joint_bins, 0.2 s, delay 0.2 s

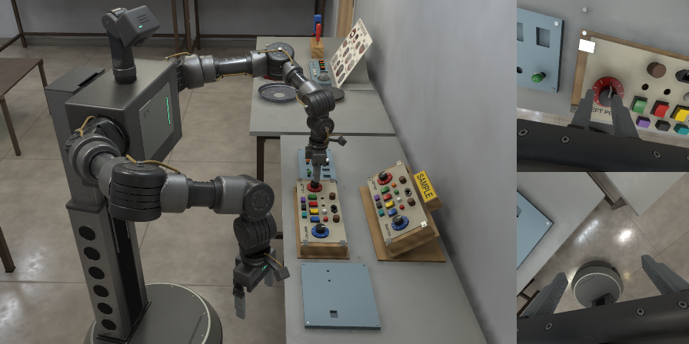R joints 114 46 -125 95 -71 14 -24, 535 -404 179, 0 0 -100, -32 -95 0, 110. L joints 96 30 -114 82 -70 8 -24, 586 280 95, 0 0 -100, 22 -98 1, 26. Torso joints 744. Camera 738 -1207 1069, -20 82 -54, 97 24 0

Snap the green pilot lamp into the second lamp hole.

129 128 128 127 127 129 127 255 131 143 123 133 130 127 117 61 126
